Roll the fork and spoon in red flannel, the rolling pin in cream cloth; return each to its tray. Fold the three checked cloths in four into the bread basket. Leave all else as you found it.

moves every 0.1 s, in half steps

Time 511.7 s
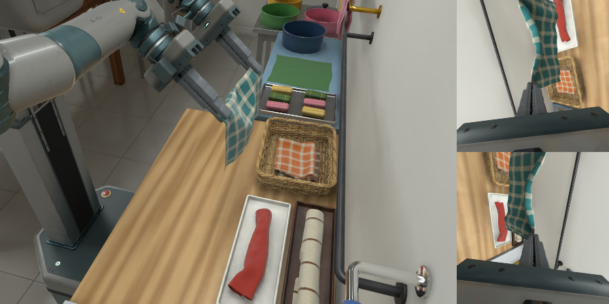C542 R502607396571564471559423475002e423556338 L521607443571564471441577525002e458627517

hold
hold
hold
hold
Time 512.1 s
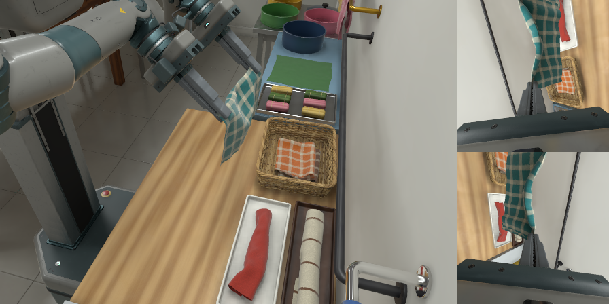C542 R502607396571564471559423475002e423556338 L521607443571564471441577525002e458627517

hold
hold
hold
hold
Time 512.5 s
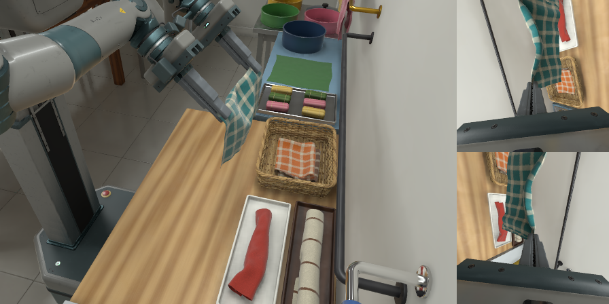C542 R502607396571564471559423475002e423556338 L521607443571564471441577525002e458627517

hold
R485502509500508500500 L496504502500508500500
R470508515500516502500 L494510499500514502500
R456516522500524502500 L492516499500522502500
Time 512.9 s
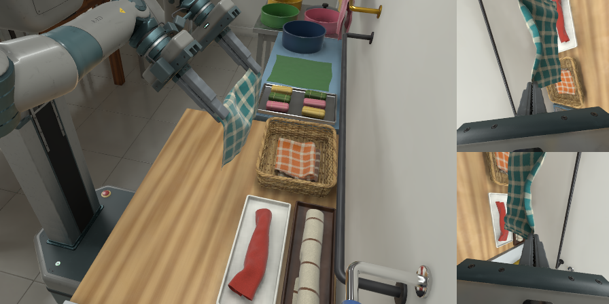C542 R500608397570564469558424473002e425557340 L521608443570564468442577527002e458627519

R447520527500528502500 L490520497500528502500
R437526530500532502500e560534552 L486524495500534502500
R431528532502536502500e573508563 L483526492500536502500
R431530534502538502500e594452573 L481528492500538502500
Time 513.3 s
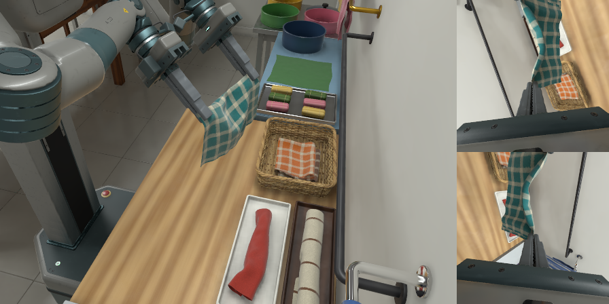C542 R492612401564565459554424464002e434562348 L519611442563565458446576536002e458629526

R431528532502538502500e605404584 L481528492502538502500
R433526528500538504500e606390598 L480528494502538502500
R431526526502538504500e591408603 L480528494502536502500
R431528526502538504500e579436604 L479530492500536502500
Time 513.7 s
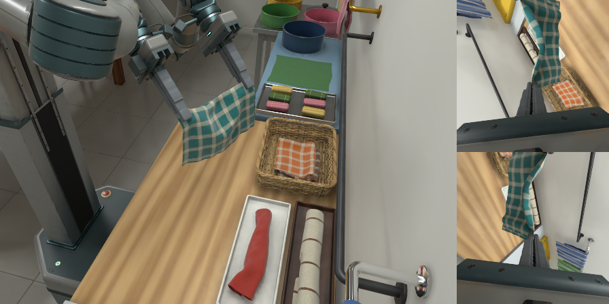C542 R479618407552566446545425451002e452547364 L516617440550567445455575550002e458630535

R433530526502538504500e564464592 L477530488500536502500
R435530526502538504500e553484585 L473530486502536500500
R437528528502536502500e541504574 L470528481502534500500
R437528528502536502500e534512567 L468528477502534500500
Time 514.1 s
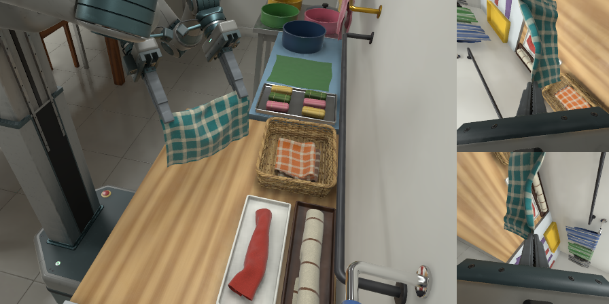C542 R468623411538567436534426442002e462544380 L512623438537568436466574559002e459630541

R437530530502534502500e530514565 L464528473502534502500
R439532529504534502500e526504563 L464530471502534502500
R441534529504534502500e523504558 L461532468502534500500
R445534527502536502500e521502554 L461534466502534500500
